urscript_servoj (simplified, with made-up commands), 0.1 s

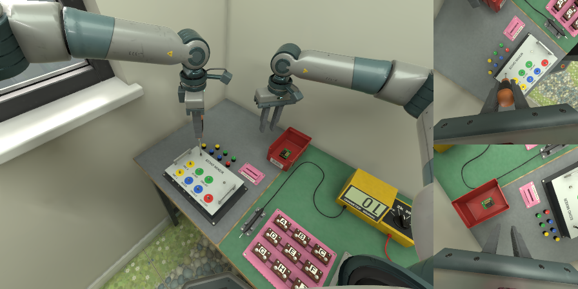R joints 84 51 -87 102 -94 88 -128, 604 -312 123, 0 0 -100, 1 100 0, 30. L joints 106 7 -109 90 -74 74 -20, 586 -52 181, 0 1 -100, -99 15 0, 29. Torso joints 707. Base. Head -12 49. Camera 131 -18 629, 64 -13 -75, -21 -98 0
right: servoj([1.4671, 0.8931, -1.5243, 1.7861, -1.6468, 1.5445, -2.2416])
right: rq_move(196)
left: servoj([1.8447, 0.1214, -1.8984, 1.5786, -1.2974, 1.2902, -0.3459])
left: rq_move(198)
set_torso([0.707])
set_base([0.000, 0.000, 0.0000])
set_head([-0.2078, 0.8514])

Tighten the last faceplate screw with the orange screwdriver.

right: servoj([1.4681, 0.8924, -1.5239, 1.7843, -1.6456, 1.5458, -2.2427])
left: servoj([1.8021, 0.1375, -1.8528, 1.5817, -1.3410, 1.3198, -1.0213])
left: rq_move(255)
set_base([0.000, 0.000, 0.0002])
set_head([-0.2062, 0.8507])
